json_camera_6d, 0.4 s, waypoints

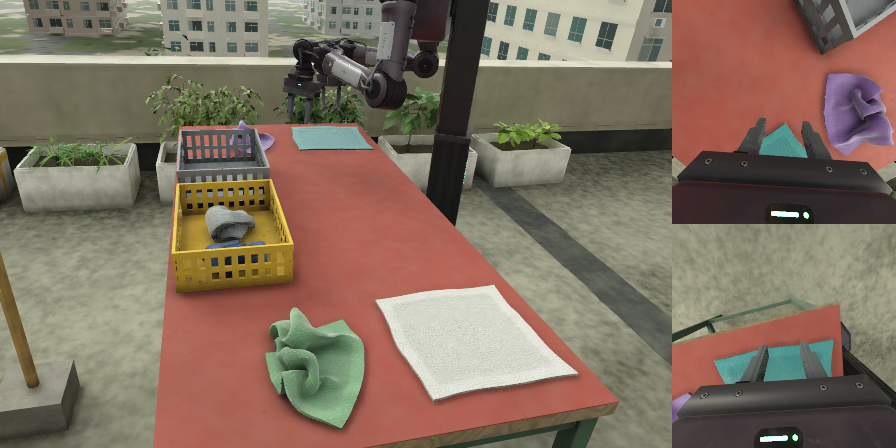R -20 -471 1978, -2 89 46, 100 -3 9, 45. L -121 -347 1633, -15 90 42, -90 -29 32, 51. Base. Camera 1391, 5 -88 -47
{"right": {"position": [-0.020, -0.471, 1.978], "rotation": [-0.092, -0.458, 0.884, 0.996, -0.028, 0.089], "gripper": 0.045}, "left": {"position": [-0.121, -0.347, 1.633], "rotation": [-0.410, 0.328, -0.851, -0.900, -0.295, 0.320], "gripper": 0.051}, "base": [0.000, 0.000, 0.000]}

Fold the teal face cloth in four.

{"right": {"position": [-0.030, -0.456, 1.959], "rotation": [-0.148, -0.422, 0.894, 0.989, -0.056, 0.137], "gripper": 0.045}, "left": {"position": [-0.071, -0.343, 1.679], "rotation": [-0.149, 0.435, -0.888, -0.983, -0.166, 0.084], "gripper": 0.051}, "base": [0.000, 0.000, 0.000]}
